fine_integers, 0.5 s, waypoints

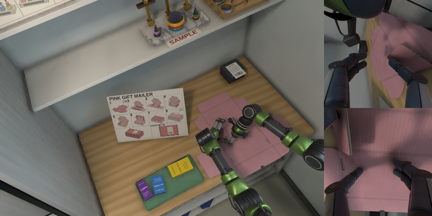R 696 24 19, 0 0 -100, 17 -98 0, 68, tips 0 -43 146, 12 42 147, -12 42 147. L 786 76 84, 49 -76 -42, -29 32 -90, 48, tips 0 33 145, 12 -33 147, -12 -33 147. Base. Camera 181 512 1411, 55 -13 -83, -42 -90 -14
69606,2439,1944,31260,2725,43,6802,0,-4302,14566,1151,4206,14667,-1151,4214,14664,78593,7626,8383,-7711,23210,-15053,4845,0,3288,14478,1152,-3266,14680,-1152,-3266,14680,0,0,0

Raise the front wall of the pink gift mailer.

69460,2332,936,31331,2860,-16,7051,0,-4436,14621,1152,4229,14670,-1152,4151,14682,69865,10825,12596,-6718,21773,-11936,710,0,865,13771,1152,-1238,14195,-1152,-1237,14195,-9,2,1
